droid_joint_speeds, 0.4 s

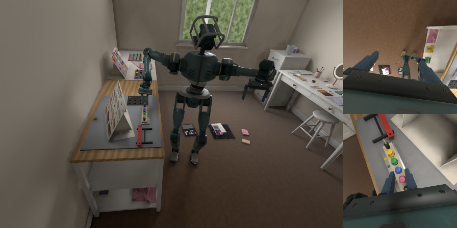R joints 85 130 -120 140 -130 33 24, 254 -427 119, 58 0 -81, 1 -100 1, 27. L joints 108 52 -80 83 99 -115 34, 478 328 400, 0 0 -100, 0 -100 0, 110. Torso joints 414. Base. Camera 1451 -95 906, -81 -6 -59, -13 99 7

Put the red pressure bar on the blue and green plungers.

[0.14, -1.04, 0.32, -0.41, 0.42, 0.64, 0.25, 0.64, 0.00, 0.00, 0.00, 0.00, 0.00, 0.00, 0.00, 0.00, 0.000, 0.000, 0.000, 0.000]
